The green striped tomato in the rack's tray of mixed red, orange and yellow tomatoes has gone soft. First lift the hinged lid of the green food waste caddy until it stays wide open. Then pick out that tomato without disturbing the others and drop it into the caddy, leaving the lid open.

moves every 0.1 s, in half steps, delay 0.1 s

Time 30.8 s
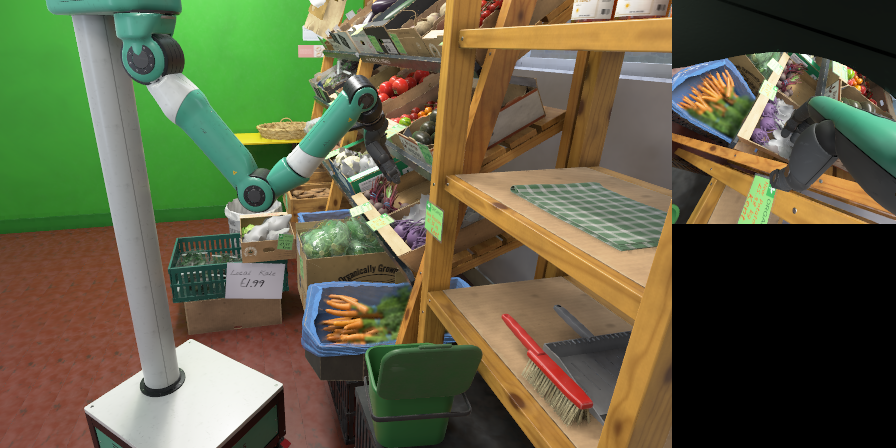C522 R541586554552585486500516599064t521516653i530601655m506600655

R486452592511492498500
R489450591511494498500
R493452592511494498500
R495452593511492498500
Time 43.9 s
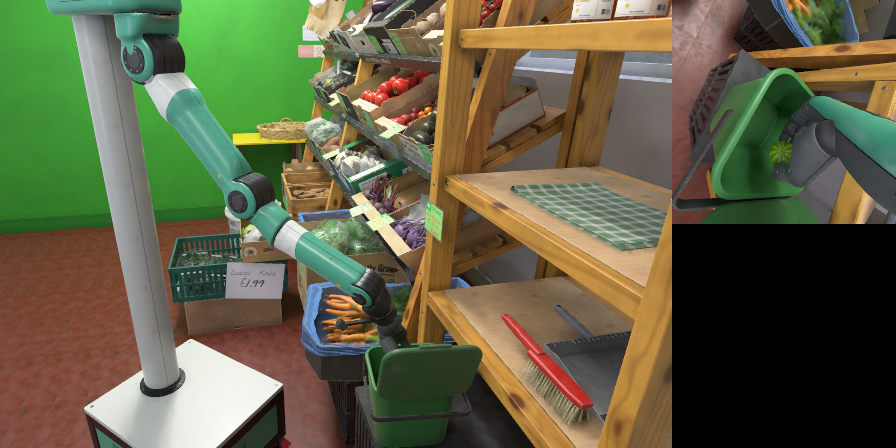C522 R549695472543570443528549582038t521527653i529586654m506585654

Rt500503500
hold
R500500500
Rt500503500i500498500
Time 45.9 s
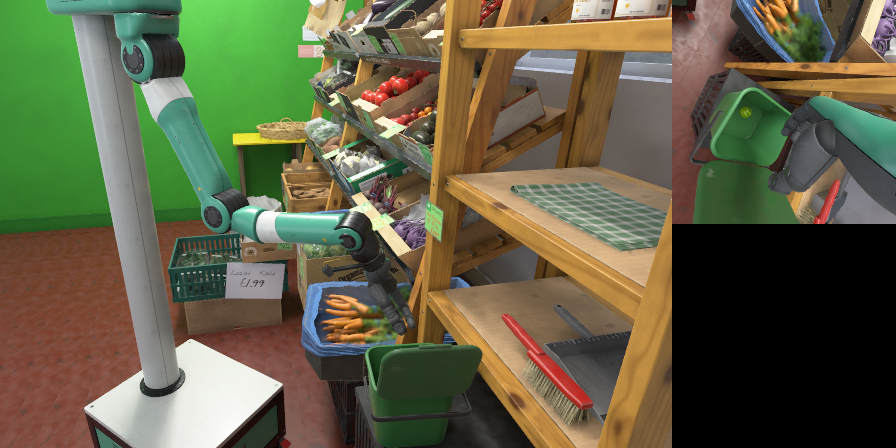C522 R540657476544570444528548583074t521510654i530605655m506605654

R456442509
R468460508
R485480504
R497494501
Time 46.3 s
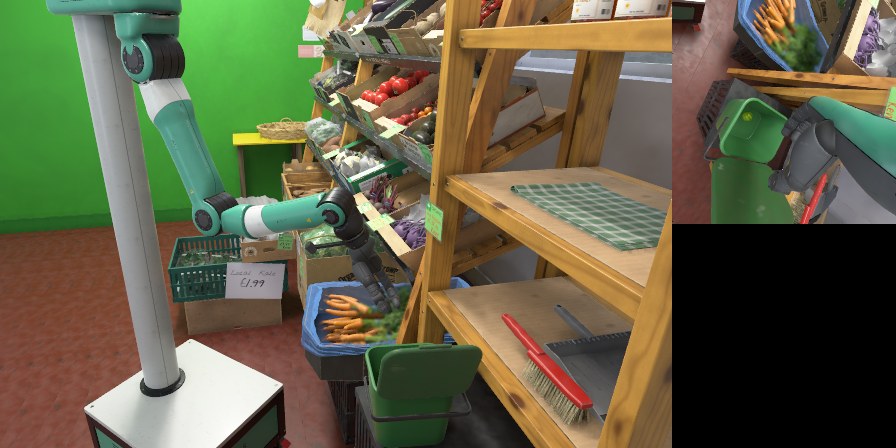C522 R531645477543570443529549582074t521510654i530605655m506605654

hold
R500500500
hold
hold
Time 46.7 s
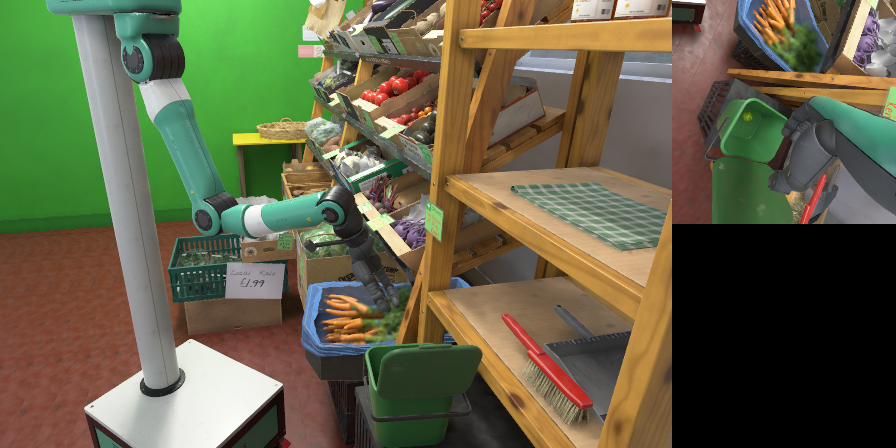C522 R531645477543570443529549582074t521510654i530605655m506605654

hold
hold
hold
hold
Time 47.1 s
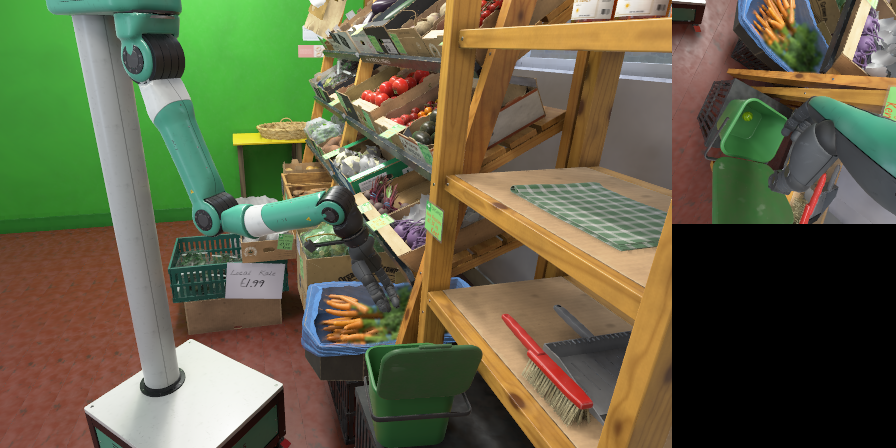C522 R531645477543570443529549582074t521510654i530605655m506605654

done
